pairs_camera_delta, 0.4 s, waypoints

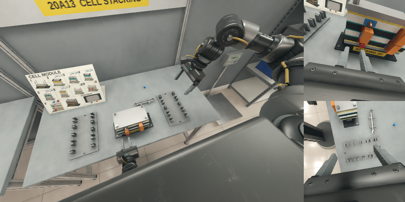R 160 -87 593, -38 59 71, -35 -80 48, 100. L -157 240 667, -31 -51 80, 94 -27 19, 29. Base. Camera 1600, 0 -59 -81

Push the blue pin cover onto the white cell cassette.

R: position x=+0 y=+0 z=+1 | L: position x=-12 y=-8 z=-17 rotation rx=+4.3 ry=+5.0 rz=+8.3 grip=+9 | base forward=+0 left=+0 turn_left=+0.0
